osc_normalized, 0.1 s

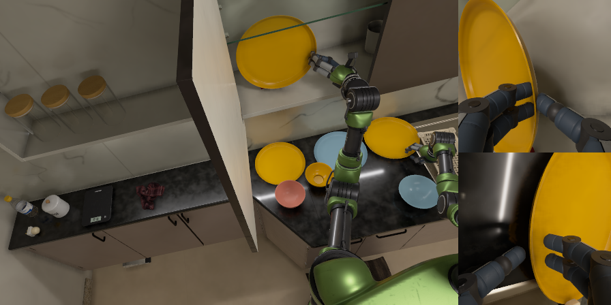R 710 -417 25, 57 23 -79, 73 29 62, 19, tips 0 -18 145, 12 18 146, -12 18 146. L 777 94 737, 79 59 16, 60 -67 -44, 0, tips 0 8 145, 12 -9 147, -12 -5 146. Base. Camera -32 356 1474, 56 8 -83, -12 -98 -18

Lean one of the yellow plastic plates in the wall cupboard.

[0.000, 0.000, 0.000, 0.000, 0.000, 0.000, 0.69, 0.000, 0.000, 0.000, 0.000, 0.000, 0.000, 0.000, 0.000, 0.000, 0.080, 0.008, -0.003, 0.000, 0.000, 0.000, 1.00, 0.000, 0.000, 0.000, 0.000, 0.000, 0.000, 0.000, 0.000, 0.000, 0.000, 0.000, 0.000]
